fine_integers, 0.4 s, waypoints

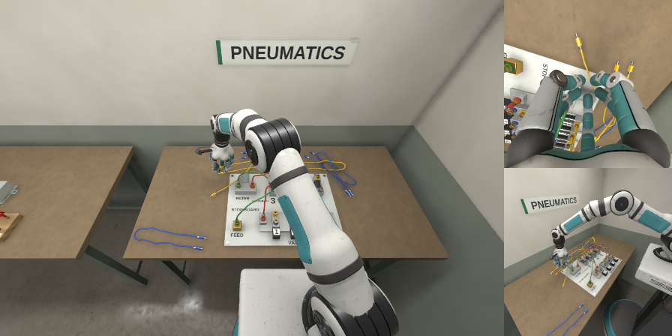R 655 332 173, -4 10 -99, 81 -57 -9, 24, tips 0 -20 147, 19 -6 147, 12 16 147, -12 16 147, -19 -6 147. Base. Camera 20 189 933, 64 0 -77, 0 -100 0
65531,33221,17303,-26912,-13918,-157,2387,0,-2039,14663,1857,-617,14695,1176,1595,14668,-1160,1580,14684,-1862,-604,14660,0,0,0

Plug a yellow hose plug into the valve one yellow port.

60918,35361,10315,-28253,-10761,580,3297,0,-2483,14666,2357,-717,14695,1402,1985,14723,-1398,2001,14693,-2265,-740,14667,2,0,-1
